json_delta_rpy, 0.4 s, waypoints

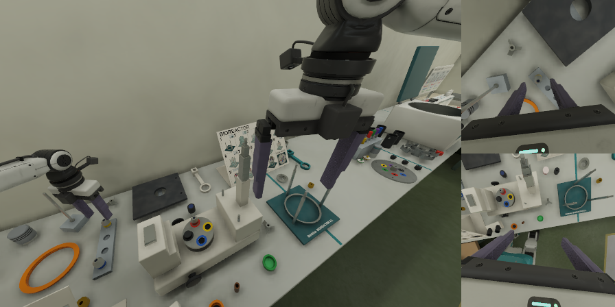R 336 -162 1160, 0 0 -100, 0 -100 0, 128. L 570 422 852, 1 0 -100, -24 -97 0, 64. Base. Head -9 35. Camera 157 -14 1373, 81 -13 -58, -16 -99 0

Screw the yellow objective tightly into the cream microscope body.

{"right": {"position": {"x": 0.0, "y": 0.1, "z": 0.5}}, "left": {"position": {"x": 0.0, "y": 0.0, "z": -35.0}, "rotation": {"roll": -0.1, "pitch": 0.3, "yaw": -1.4}, "grip": 0.47}}
